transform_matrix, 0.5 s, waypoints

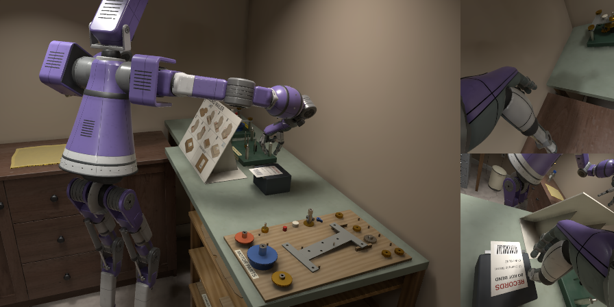R 201 -593 149, 1 3 -100, -8 100 3, 19, tips 14 30 124, 24 64 125, 6 64 125, -10 40 66. L 496 175 245, 0 0 -100, -100 0 0, 96, tips 15 12 123, 21 -106 124, 4 -106 125, -13 -107 122. Base. Camera -1165 -875 725, 87 29 -39, 33 -94 4
right matrix: -0.997 -0.077 0.009 0.201 -0.077 0.997 0.031 -0.593 -0.012 0.030 -0.999 0.149; gripper: 0.019; thumb: 0.014 0.030 0.124; index: 0.024 0.064 0.125; middle: 0.006 0.064 0.125; ring: -0.010 0.040 0.066
left matrix: 0.000 -1.000 0.000 0.496 -1.000 0.000 0.000 0.175 0.000 0.000 -1.000 0.245; gripper: 0.096; thumb: 0.015 0.012 0.123; index: 0.021 -0.106 0.124; middle: 0.004 -0.106 0.125; ring: -0.013 -0.107 0.122
base: 0.000 0.000 0.000

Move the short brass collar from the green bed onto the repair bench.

right matrix: -0.996 -0.085 0.003 0.198 -0.085 0.996 0.025 -0.594 -0.005 0.025 -1.000 0.149; gripper: 0.034; thumb: 0.015 0.012 0.126; index: 0.022 0.084 0.128; middle: 0.005 0.052 0.112
left matrix: -0.001 -1.000 0.000 0.496 -1.000 0.001 0.000 0.175 0.000 0.000 -1.000 0.245
